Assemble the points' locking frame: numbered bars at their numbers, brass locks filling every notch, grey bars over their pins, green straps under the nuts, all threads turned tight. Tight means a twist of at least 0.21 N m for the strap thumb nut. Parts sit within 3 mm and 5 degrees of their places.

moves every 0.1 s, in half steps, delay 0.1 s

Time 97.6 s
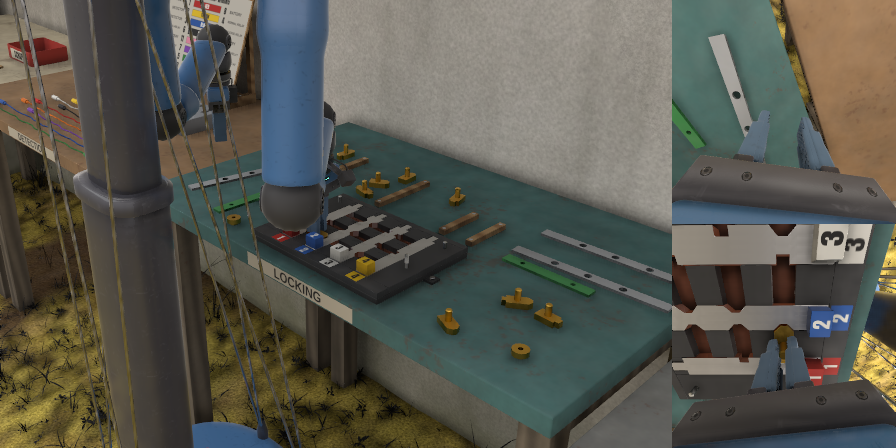C527 R492687615500600501440501420011e484633535 L432674715500600500480500598037e414635640

hold
hold
R500500500
hold
hold
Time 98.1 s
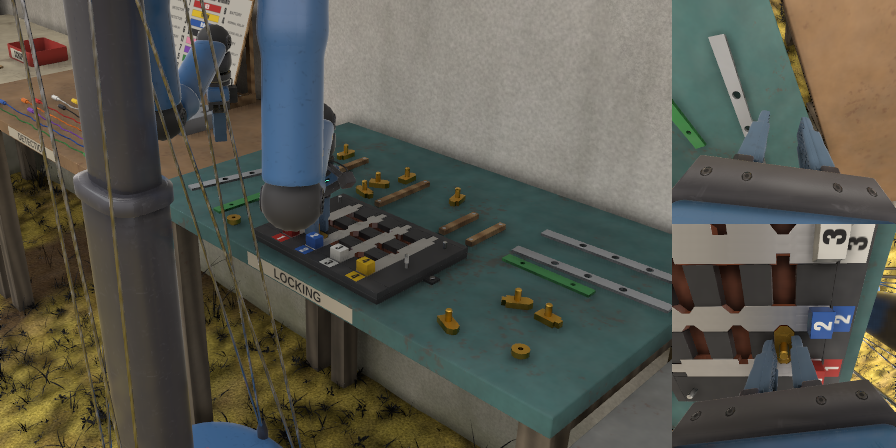C527 R492688615500600501440501420021e484633535 L432675715500600500480500598037e414635640

hold
R500486500
R502470501500500500507
R512458504500506500500
R525454504500516500500
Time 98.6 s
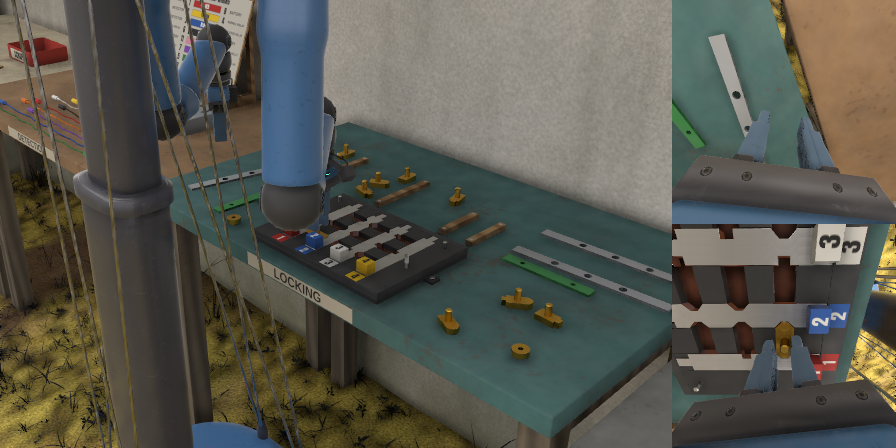C527 R492683615500600502440501420021e484633535 L432674715500600500480500598037e414635640

R549468506500530500500
R576486504498544499500
R606496495498560499500
R630500483500570500500
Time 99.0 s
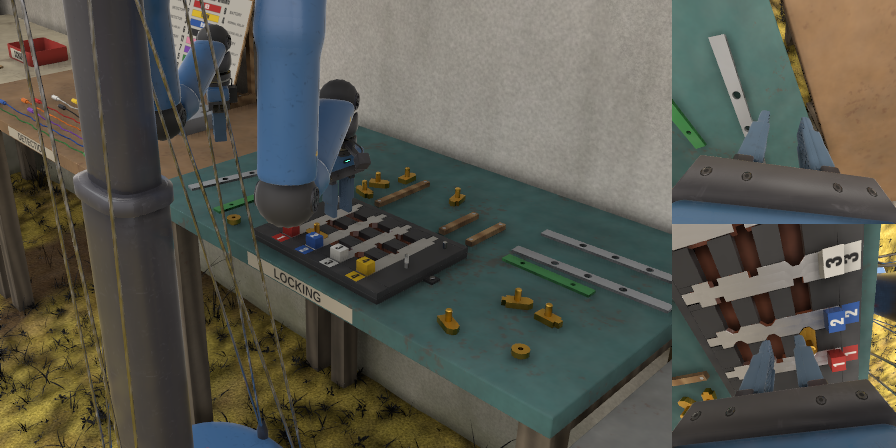C527 R506677616500600501420501439028e482634540 L432674715500600500480500598037e414635640

R643500465500574500500
R643500445498576499500
R636500424498576499500
R626500411498576499500
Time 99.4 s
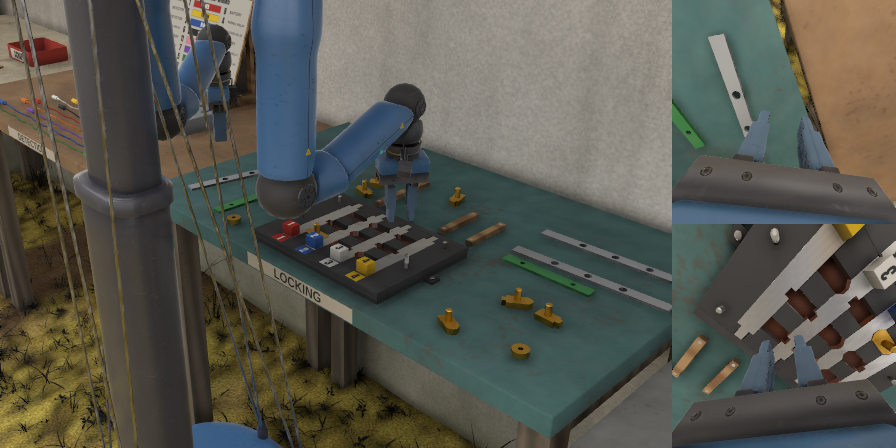C527 R536677607500600501400500492028e481635550 L432675715500600500480500598037e414635640

R602500400498576499500
R578500391498576499500
R556502391498576499500
R541500397498576499500
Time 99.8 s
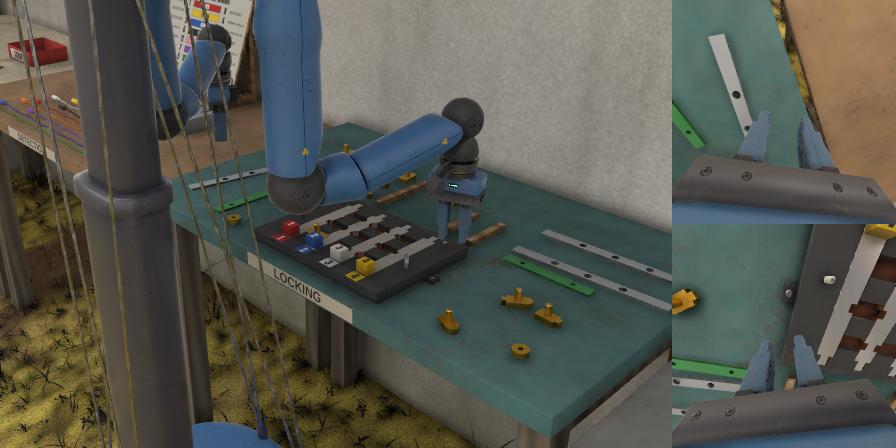C527 R557677585500600501412499548028e485635555 L432675715500600500480500598037e414635640

R539500409498576499500
R546500419497576500500
R562502432497572500500
R574504441497564500500
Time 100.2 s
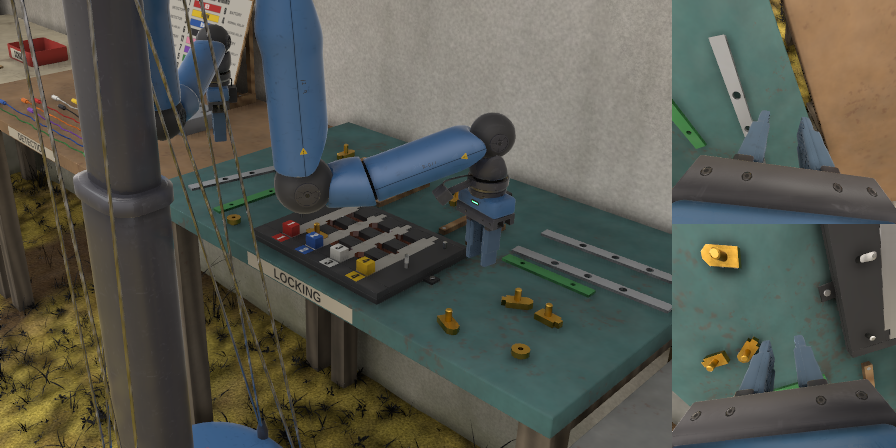C527 R567677566500600501453499588028e488635556 L432674715500600500480500598037e414635640

R566512455497552500500
R549522467498538499500
R526526480498520499500
R512520491500508500500
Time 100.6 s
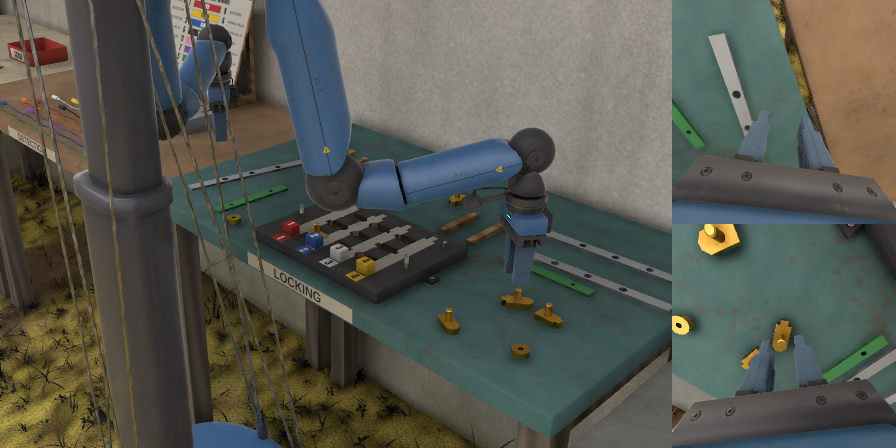C527 R580681557500600500487500599028e501634556 L432674715500600500480500598037e414635640

R501510498
hold
R500500500500500497500
hold
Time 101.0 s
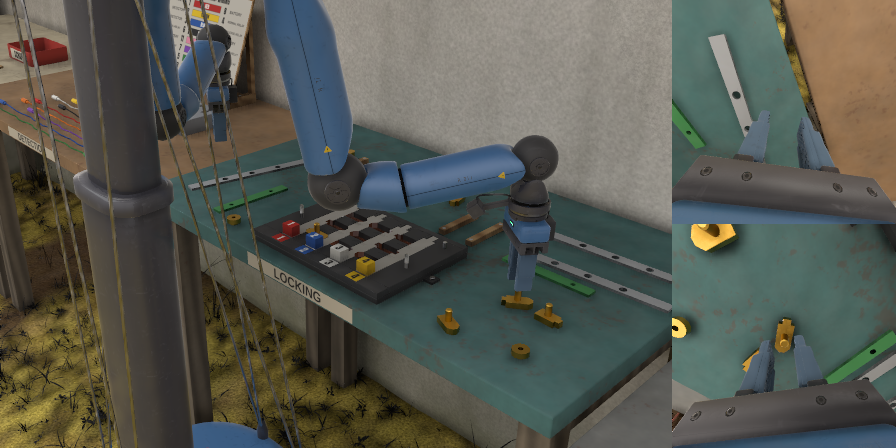C527 R581683556500600500489500599028e502634556 L432674715500600500480500598037e414635640

R500500500500500500500
R500504500
R500518500
R500532500
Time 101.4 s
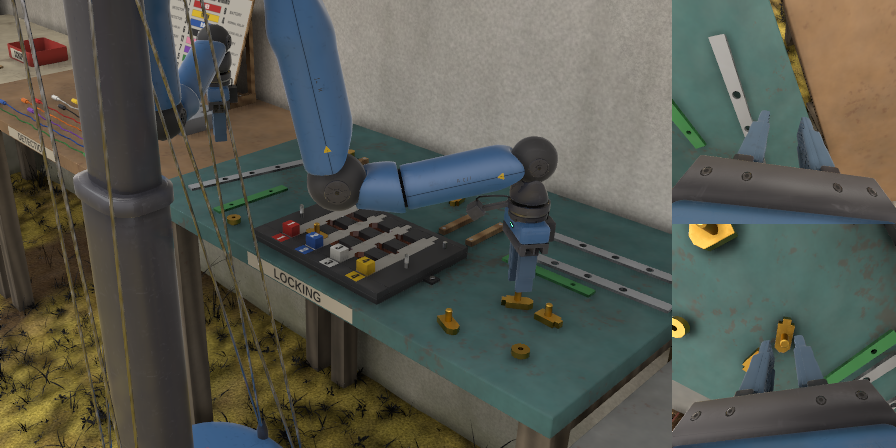C527 R581684556500600500489500599028e501634556 L432674715500600500480500598037e414635640

R500532500
R500522500500500500472
R500512500
R500506500
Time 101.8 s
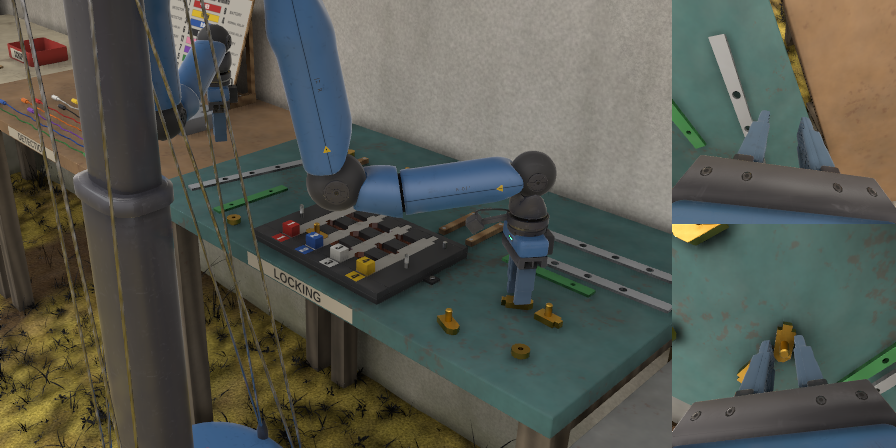C527 R581690556500600500489500599028e501634556 L432674715500600500480500598037e414635640

hold
hold
hold
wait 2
R500486500
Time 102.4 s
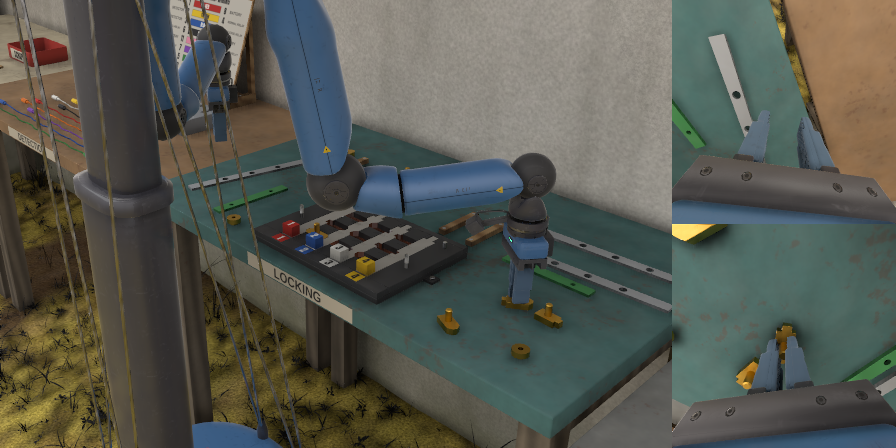C527 R581691556500600500489500599011e501634555 L432674715500600500480500598037e414635640

R499468502
R493448505500494500500
R489436511500484500500
R475442529500462500500
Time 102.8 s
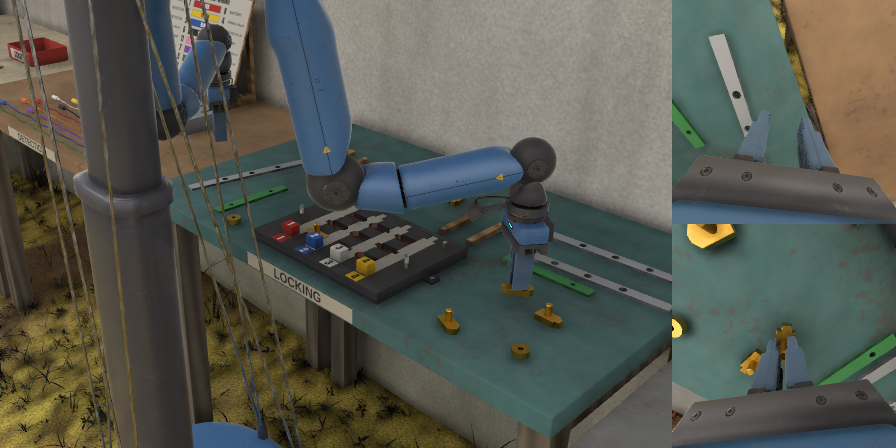C527 R580682557500600500485500599011e501634556 L432674715500600500480500598037e414635640

R459460549500440500500
R441480568500420500500
R429494584502408501500
R425500591502402501500
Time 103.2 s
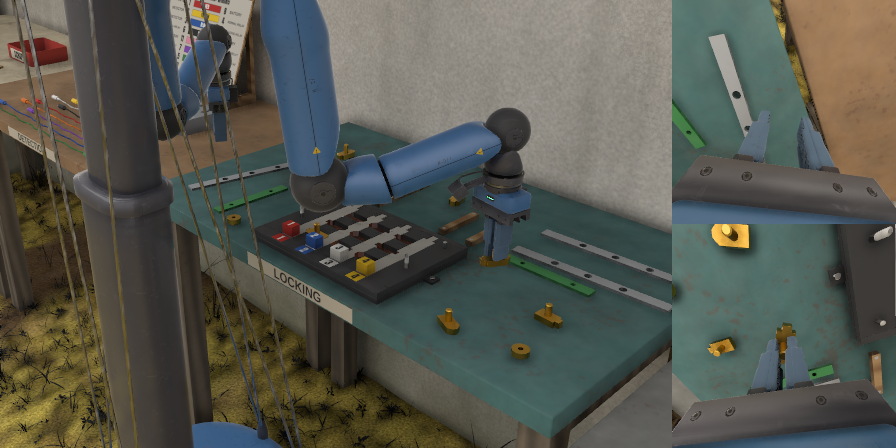C527 R570675569501600500439500579011e494635556 L432674715500600500480500598037e414635640

R427500595500400500500
R435500602500402500500
R442500609502402501500
R436500610502400501500
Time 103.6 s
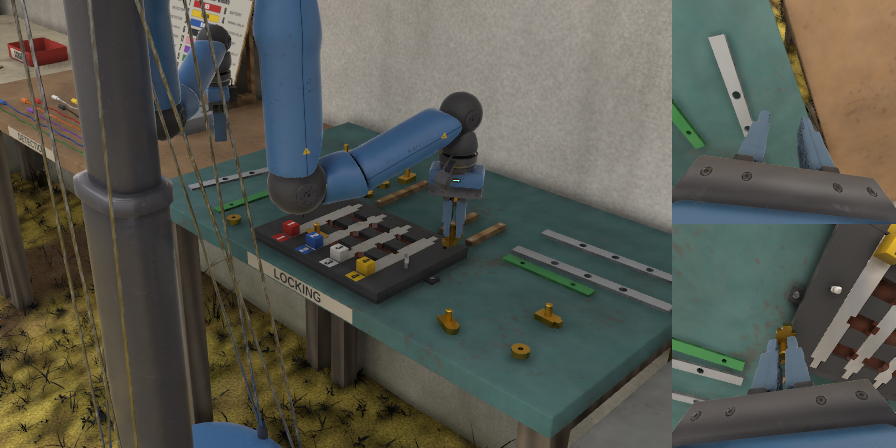C527 R554675591500600500401501515011e485635555 L432674715500600500480500598037e414635640

R426500607502400501500
R416500597502402501500
R413500584502404501500
R419502564502414501500
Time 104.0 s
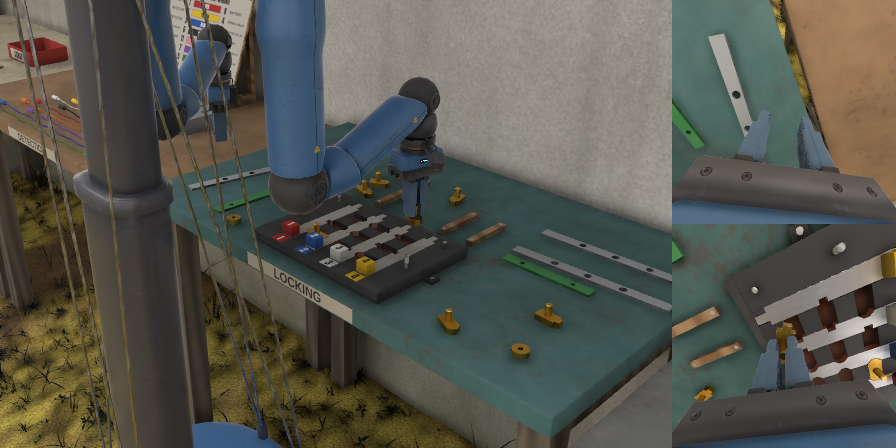C527 R537675613500600499418500442011e486635555 L432675715500600500480500598037e414635640

R435506540502430501500
R458522521502454501500
R479534511502476501500
R492534504
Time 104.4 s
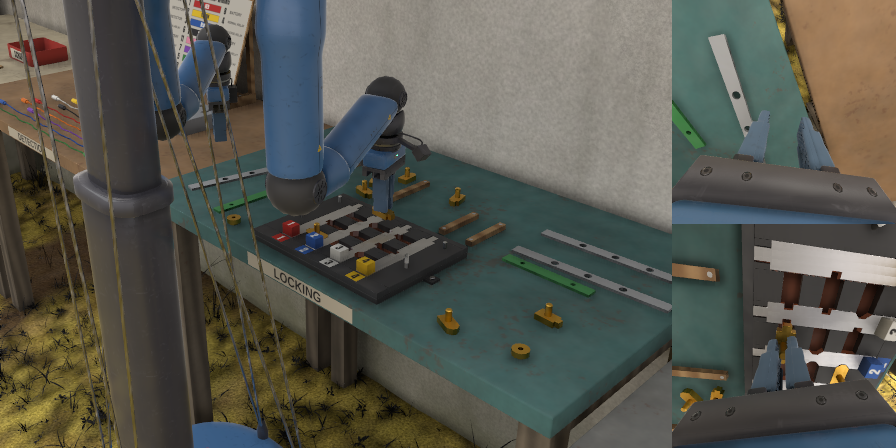C527 R524679621500600500453500412011e485635553 L432675715500600500480500598037e414635640

R499524502
R500512500500500500500
hold
hold
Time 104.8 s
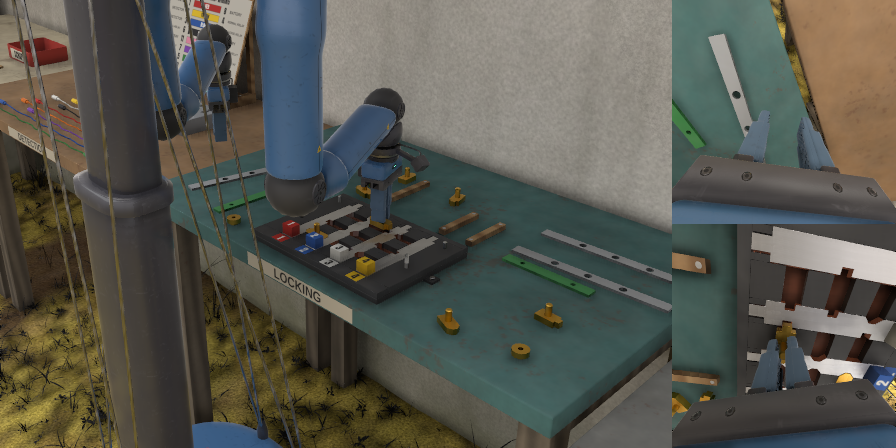C527 R524683621500600500455500411011e485635552 L432674715500600500480500598037e414635640

hold
R500502500
R500506500
R498506499
R498506499
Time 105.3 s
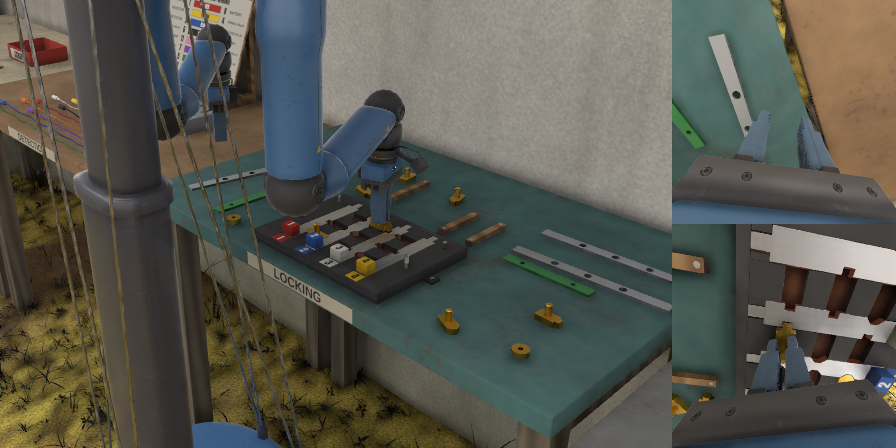C527 R524684621500600500455500411011e484635552 L432674715500600500480500598037e414635640

R500508500
R500506500
R500502500
hold
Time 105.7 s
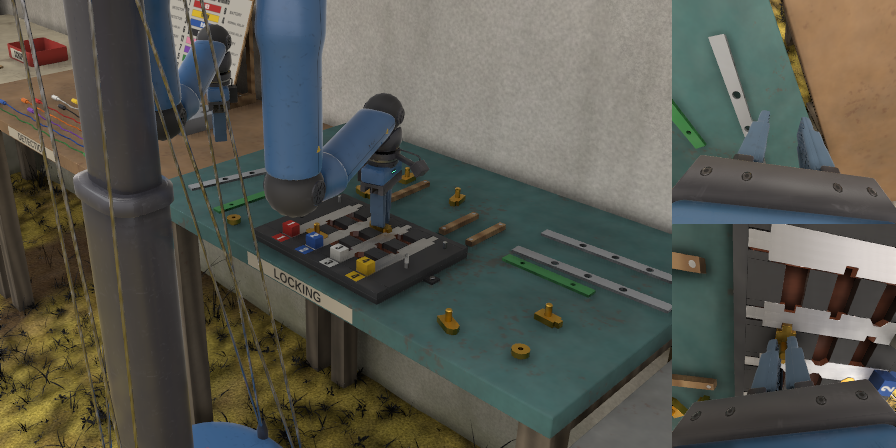C527 R524686621500600500454500411011e484635552 L432674715500600500480500598037e414635640

R500500500
hold
hold
R500504500
R500508500500498500510
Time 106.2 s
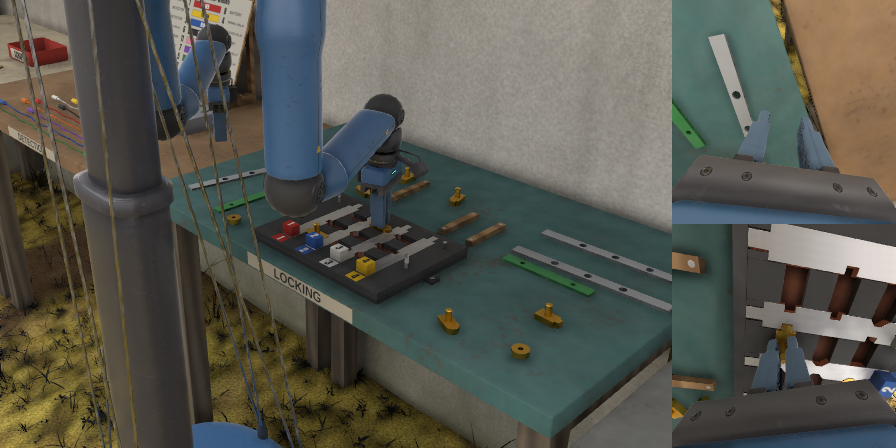C527 R524686621500600500454500411011e484635552 L432674715500600500480500598037e414635640

R500508500
R500504500
hold
hold
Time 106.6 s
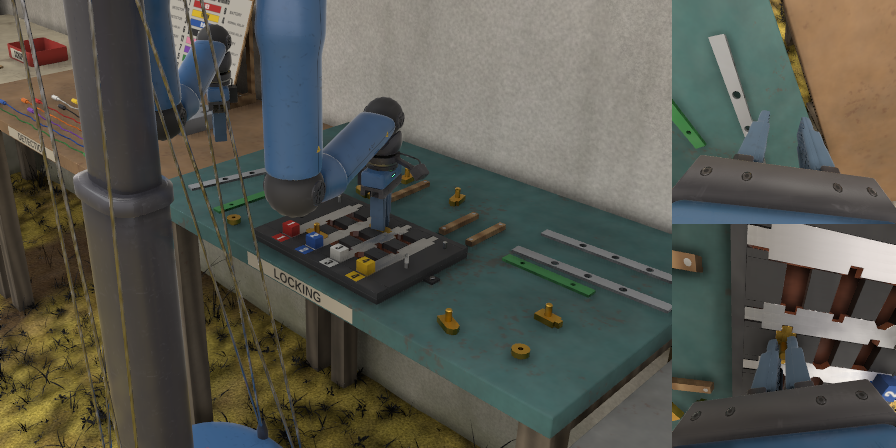C527 R524688621500600500455500411011e484635552 L432674715500600500480500598037e414635640

hold
hold
hold
R498486499
R501472498500502500507
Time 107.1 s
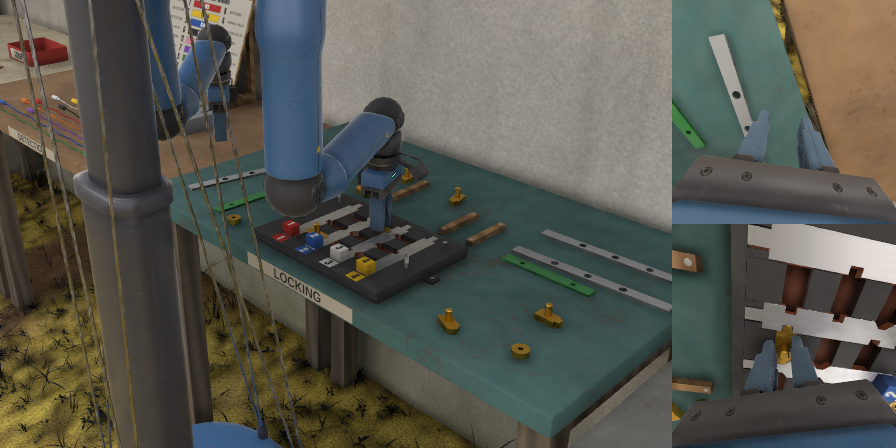C527 R524687621500600500455500411021e484635552 L432675715500600500480500598037e414635640

R512458497500504500500
R527452491500510500500
R547466476500518500500
R568486457500526500500
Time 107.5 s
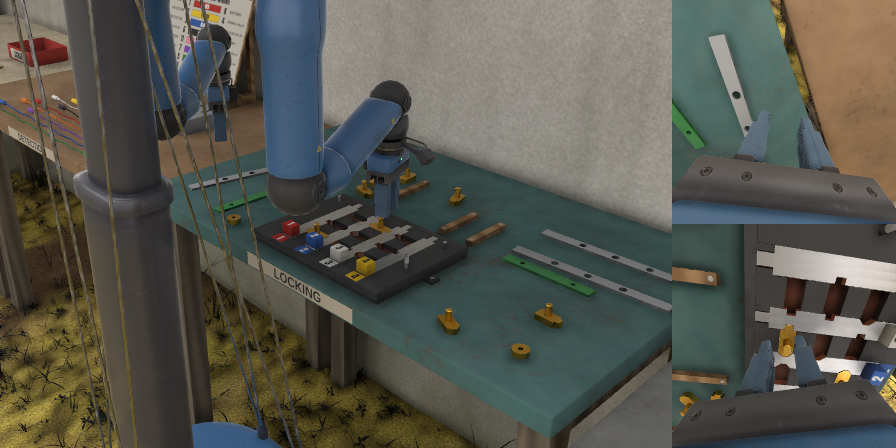C527 R528678620500600501450500413028e485635554 L432675715500600500480500598037e414635640

R583496433500536500500
R588500414498544499500
R584500400498552499500
R576500391498556499500
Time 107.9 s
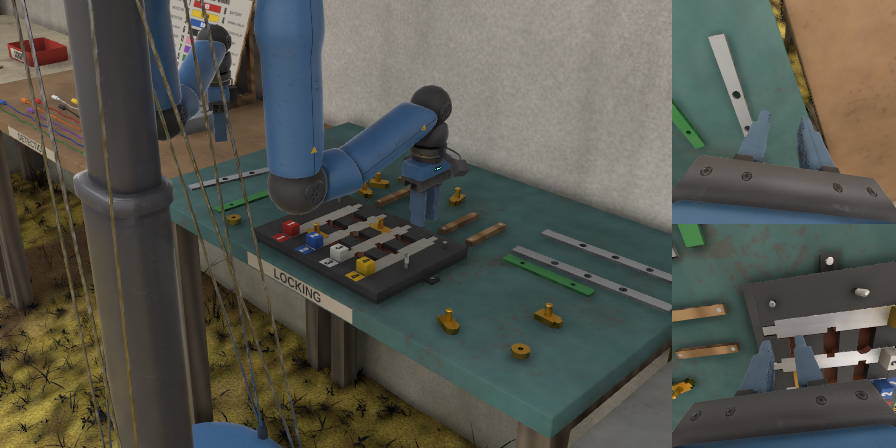C527 R546678604499600501427500432028e485635555 L432675715500600500480500598037e414635640

R564500387498558499500
R555500388498560499500
R563500394498560499500
R575500401497558500500
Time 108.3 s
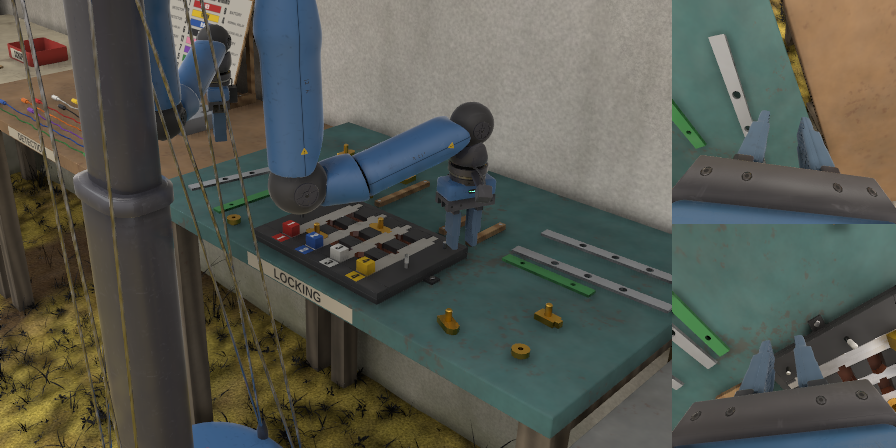C527 R561677579499600501404500470028e486635555 L432674715500600500480500598037e414635640

R581502404497558500500
R583502405498556499500
R580500408498550499500
R575502414497542500500
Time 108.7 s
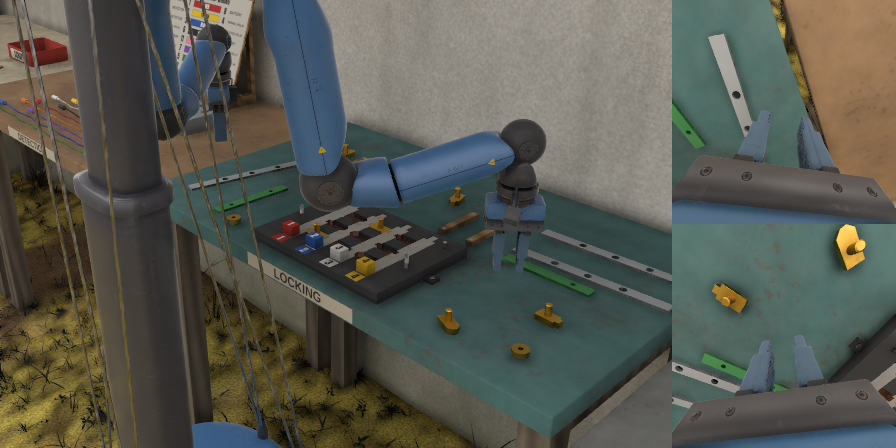C527 R579678558499600501401499513028e498634556 L432675715500600500480500598037e414635640

R560512430497532500500
R544522448498522499500
R525524471498512499500
R511520489498506499500
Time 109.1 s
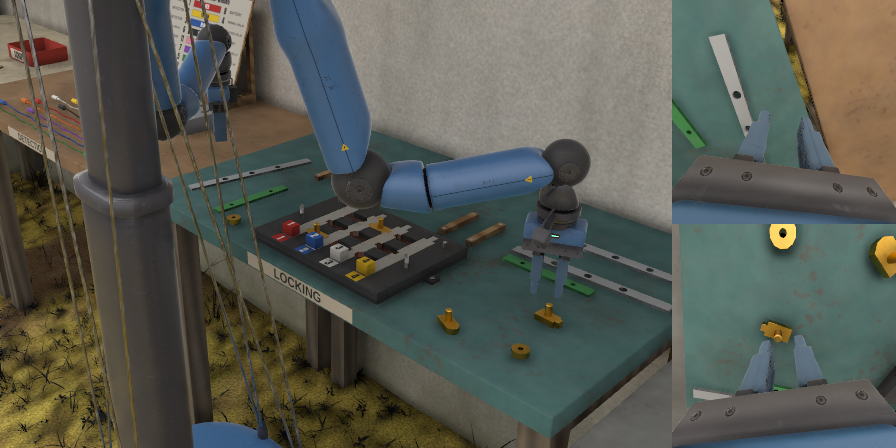C527 R591681544499600501406499534028e511632553 L432674715500600500480500598037e414635640

R502512497
hold
hold
hold
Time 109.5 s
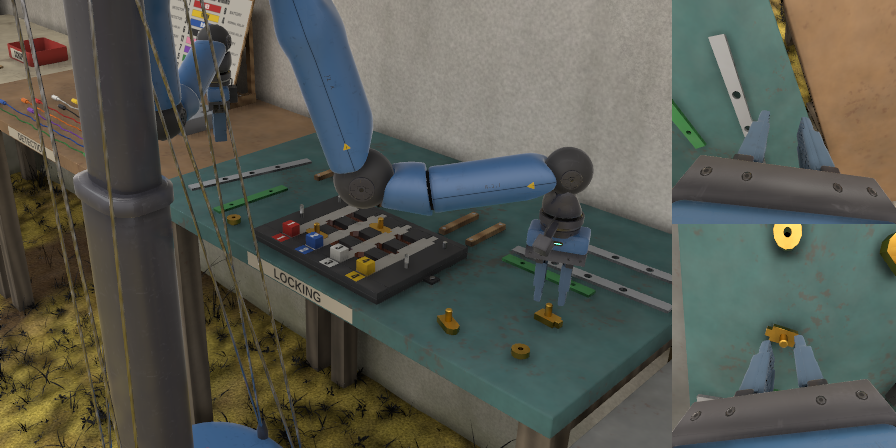C527 R591683544500600500407500536028e512631552 L432675715500600500480500598037e414635640

R502520501
R502536501
R500532500
R500520500500500500472
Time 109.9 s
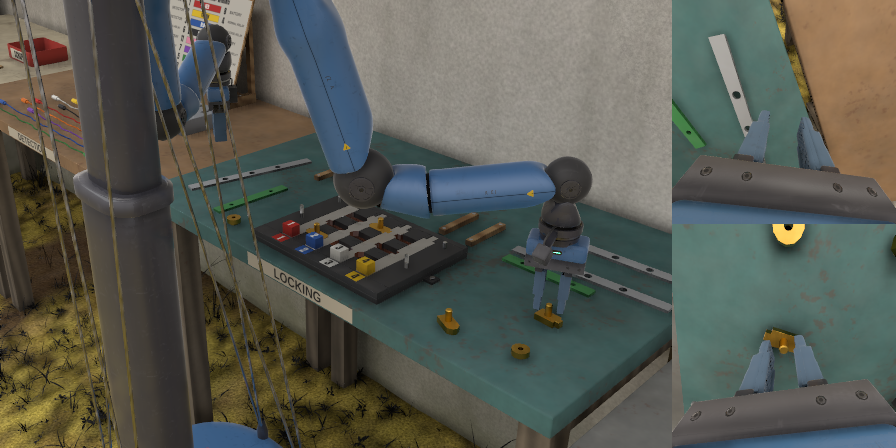C527 R591688544499600500407499535028e512631553 L432674715500600500480500598037e414635640

R500512500
hold
R500502500
hold
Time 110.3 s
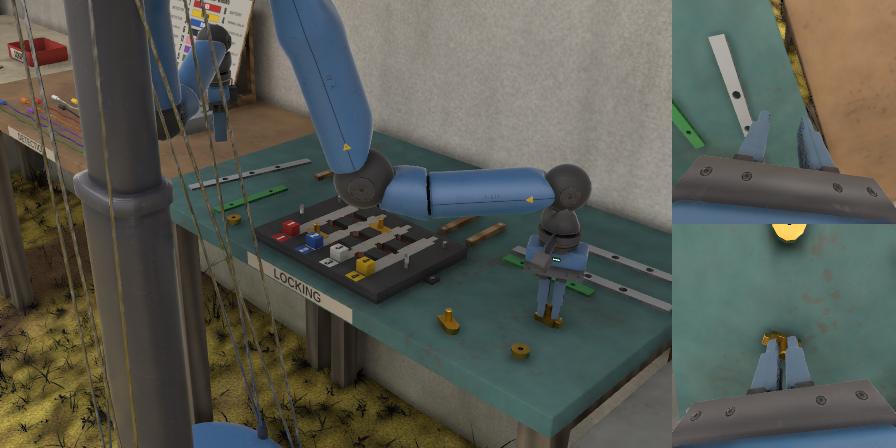C527 R591691544499600500407499535011e512631553 L432674715500600500480500598037e414635640

hold
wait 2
R500486500
R500470500
R495450503
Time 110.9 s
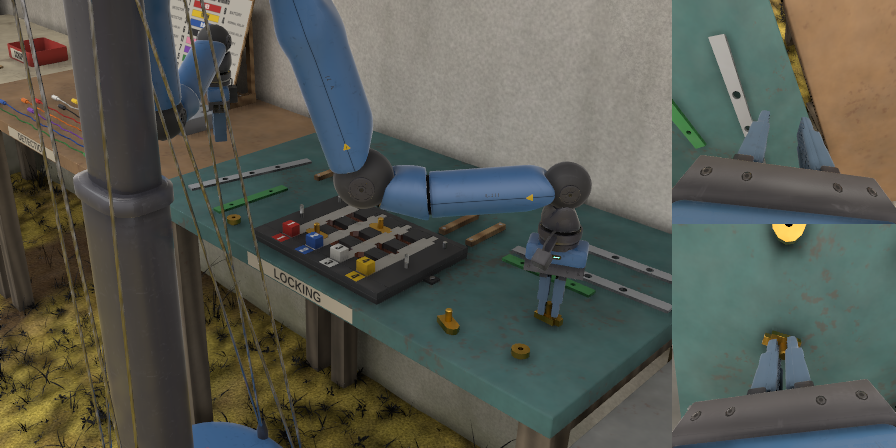C527 R591689544499600500407499535011e512631553 L432675715500600500480500598037e414635640

R487434507
R470442519
R452460531
R433480546500498500500
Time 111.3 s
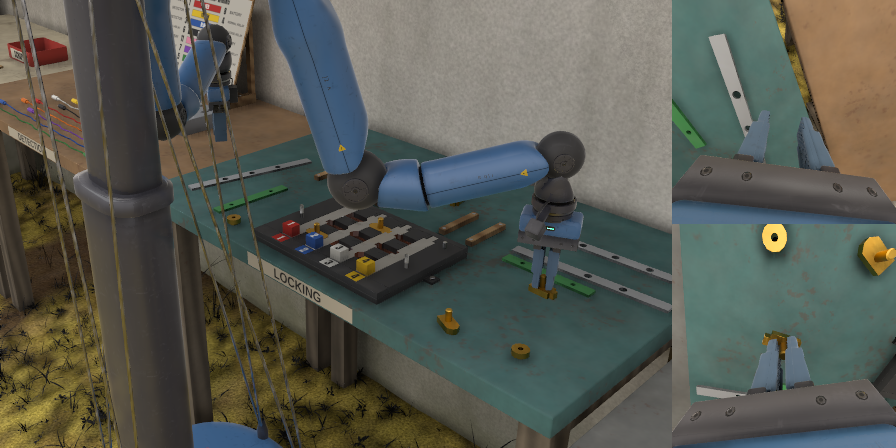C527 R587677547500600500406500535011e510632553 L432674715500600500480500598037e414635640

R419494558
R408500562
R411500565
R439500571500498500500
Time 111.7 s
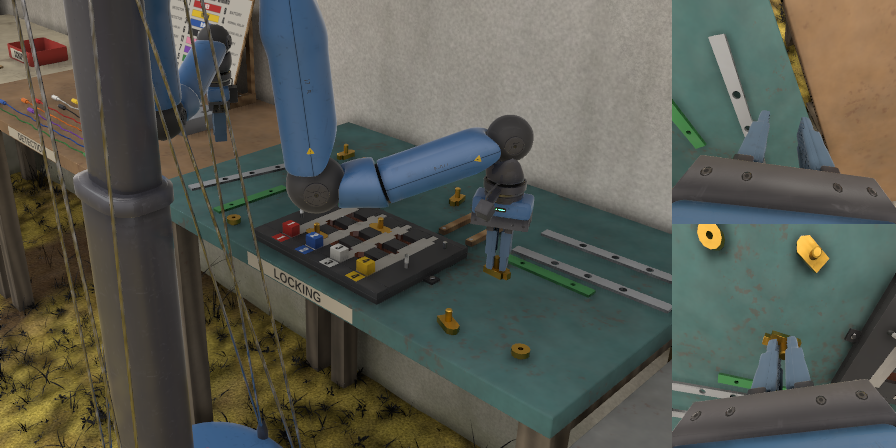C527 R568675560500600500406500535011e493635556 L432674715500600500480500598037e414635640

R468500579
R469500588502498501500
R454502594502496501500
R425500591
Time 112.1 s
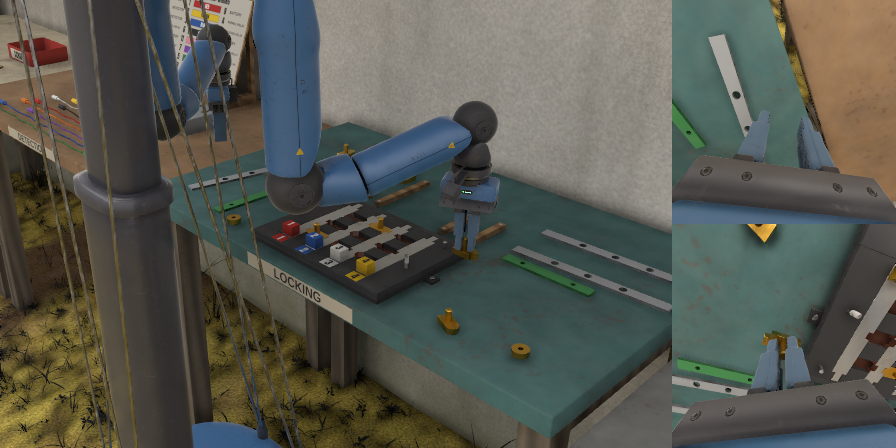C527 R558675578500600499406500533011e485635555 L432674715500600500480500598037e414635640

R398500587
R380500581503498500500
R370500571
R367500553502498501500
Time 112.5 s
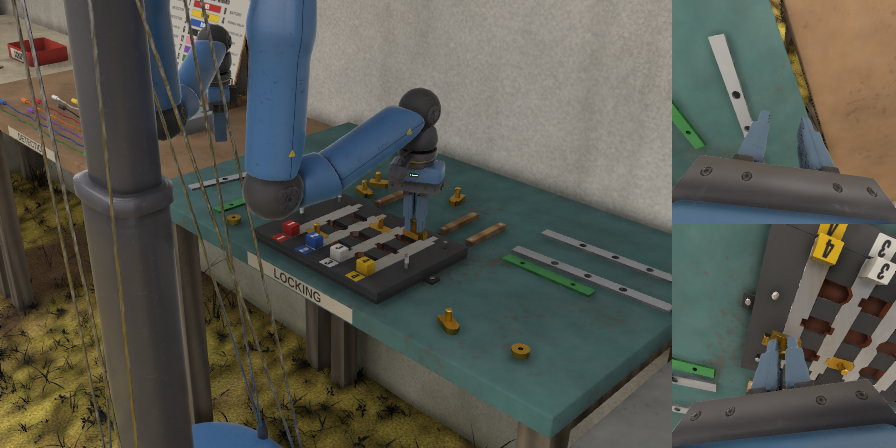C527 R535675596501600499405501531011e476634548 L432675715500600500480500598037e414635640

R371500538
R393504520
R421508506
R449522500
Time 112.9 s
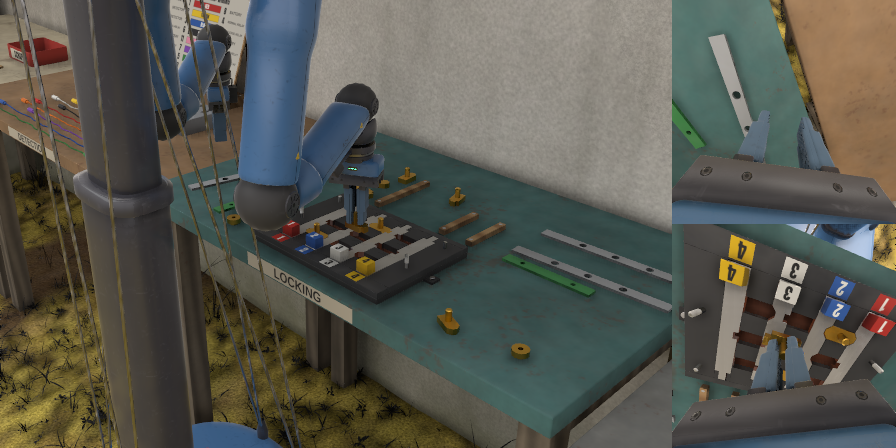C527 R509676602501600500405501530011e475632533 L432674715500600500480500598037e414635640

R474536500
R490534500
R499524502
R500512500
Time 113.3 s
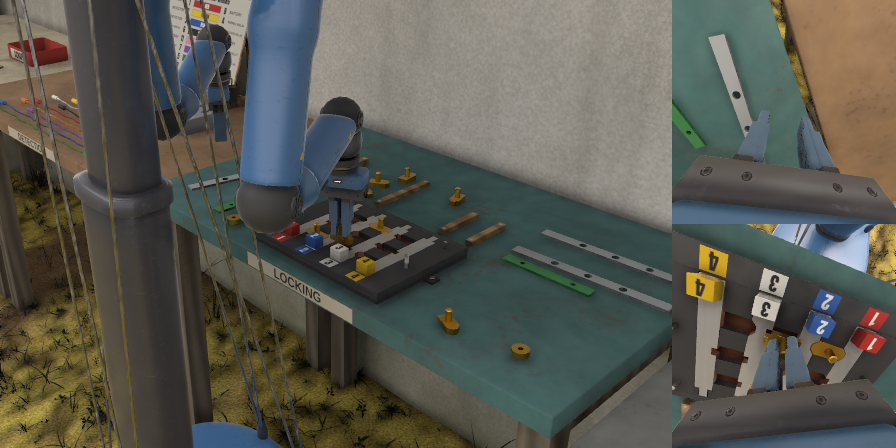C527 R504682602500600500405500531011e476630528 L432674715500600500480500598037e414635640

hold
hold
R499502502500498500500
R499506502
R500508500
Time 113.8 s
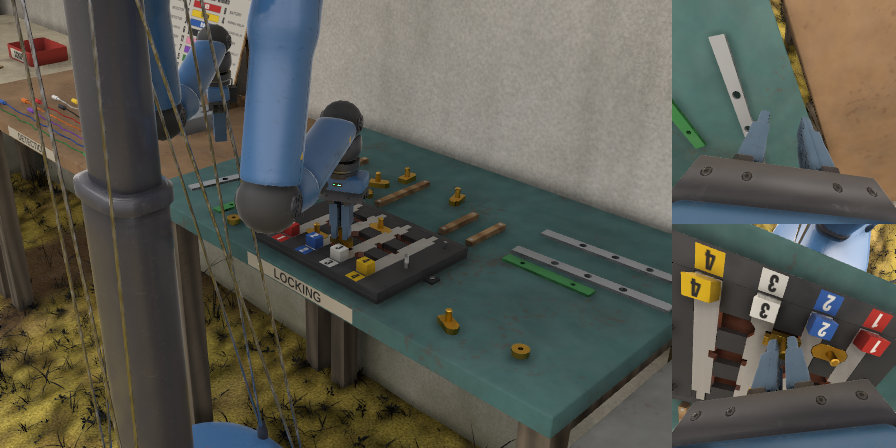C527 R504684602500600500405500530011e476630528 L432674715500600500480500598037e414635640

R500508500
R500506500
R500506500
hold
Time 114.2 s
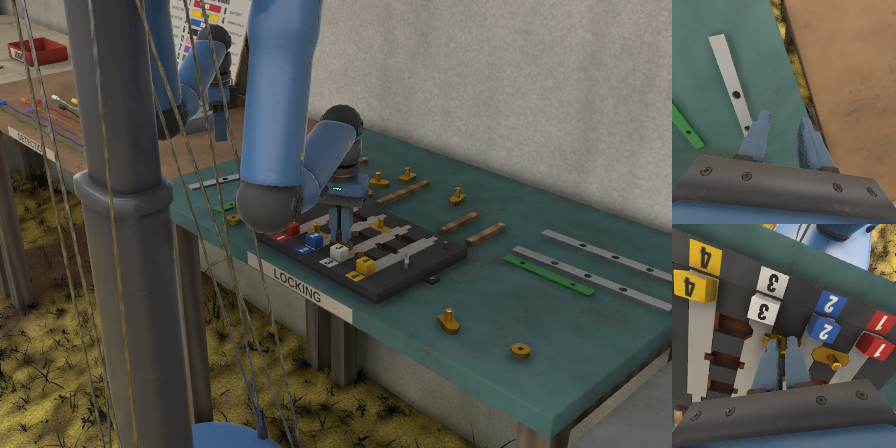C527 R504685602500600500405500530011e476630528 L432675715500600500480500598037e414635640

hold
hold
R500504500
R500510500500500500510
R500508500
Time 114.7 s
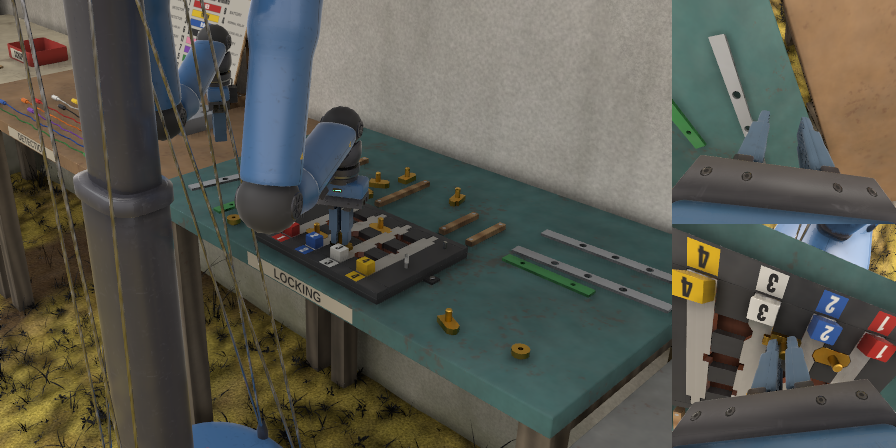C527 R504687602500600500405500530011e476630528 L432674715500600500480500598037e414635640

R500504500
hold
hold
hold
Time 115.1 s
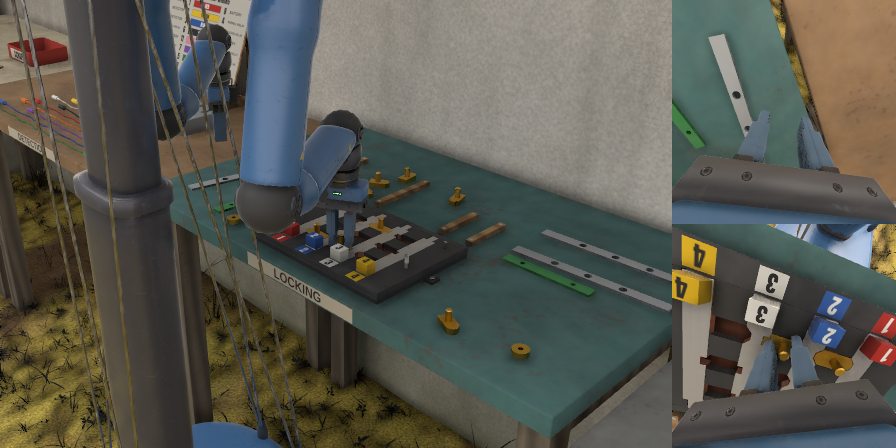C527 R504688602500600500405500530021e476630528 L432674715500600500480500598037e414635640

hold
hold
R500486500 L512510501500498500491
R501470498 L523520506500496500500
R510452500500502500500 L543516511500492500500
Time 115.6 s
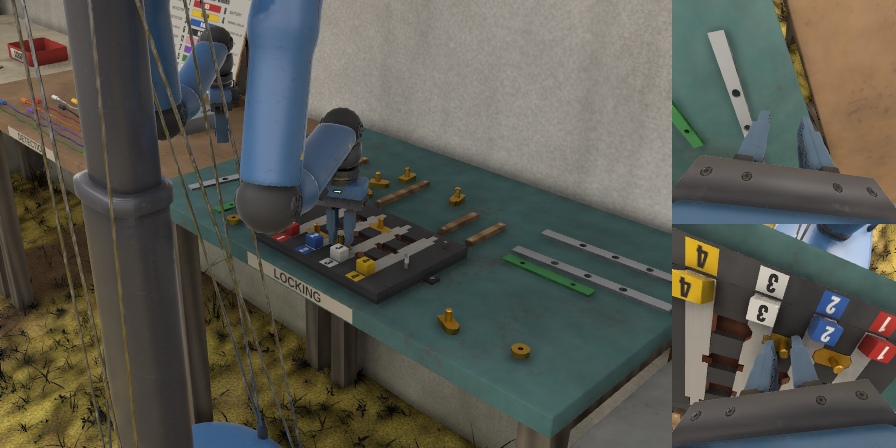C527 R504686602500600500405500530021e476630528 L434676715500600500479500598037e414635640

R523442500499508502500 L564508515500488500500
R548454497499516502500 L588502521500486500500
R574474490500524500500 L601500524500482500500
R602490474500532500500 L610500526500478500500
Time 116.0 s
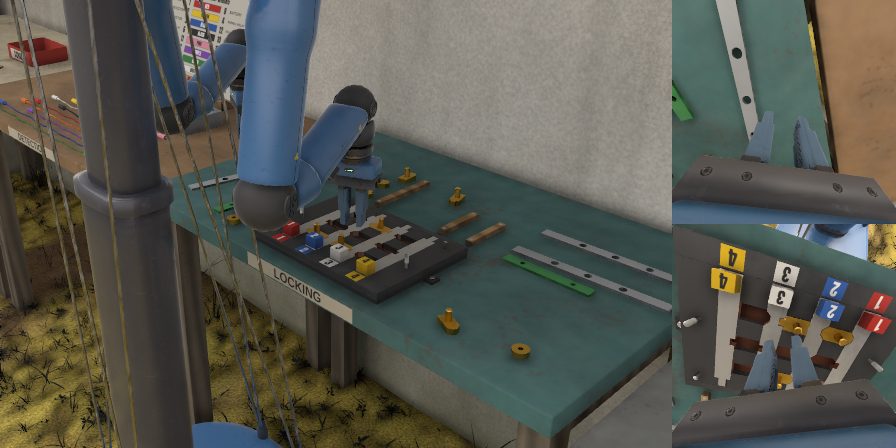C527 R512675602499600500408499538021e474631532 L450678719499600500470500595028e418634646

R622498456498540499500 L611500524500474500500
R625500438498548499500 L611498524501472498500
R619502423498554499500 L613498525501472498500
R608502412498556499500 L613500525501472498500
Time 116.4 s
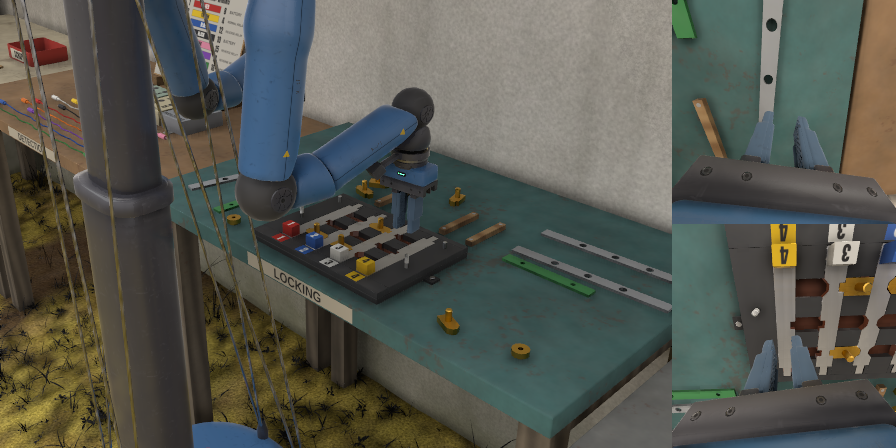C527 R538675591499600500425499566021e473634545 L474678725499600500451499587028e428630658

R596500408498556499500 L608500524501476498500
R583500408497558498500 L603498525500480497500
R571500411497556498500 L594500523500484497500
R550500414498552499500 L575512518501488498500
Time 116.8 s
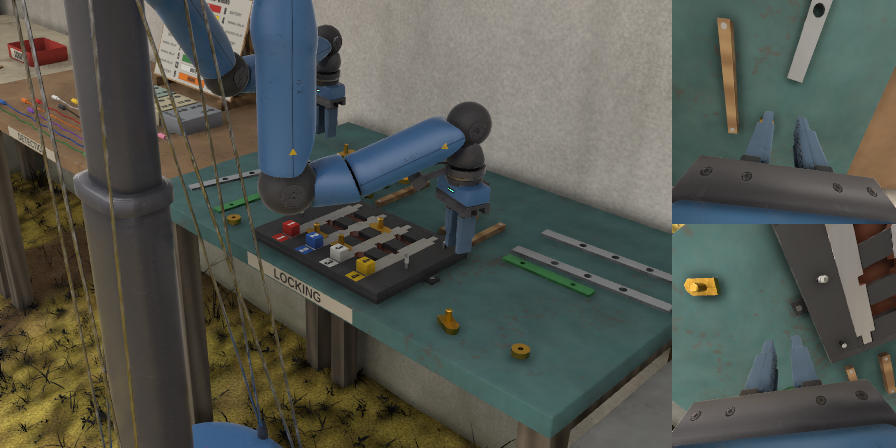C527 R558675571499600500460499591021e481635554 L498678731499600500437500577028e444622670

R532500421498546499500 L554522512500490500500
R534500435498536499500 L529524508
R544500451498528499500 L510520503501498498500
R539500467498520499500 L502512501
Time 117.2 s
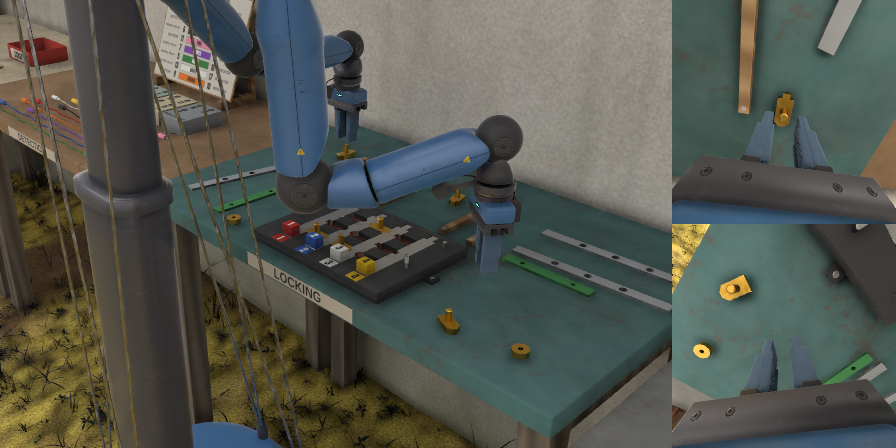C527 R567675556499600501490499599021e488635555 L509683733499600499432500573028e454613677

R525500481498512499500
R512500491
hold
R498500499500500500500
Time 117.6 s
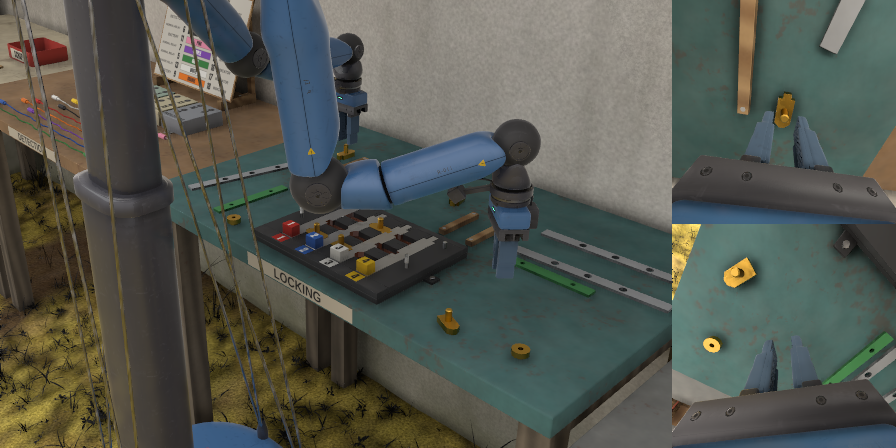C527 R572675552500600500498500600021e494635555 L509684733499600500432500573028e454613677

hold
L500502500
L498518499
L497532498
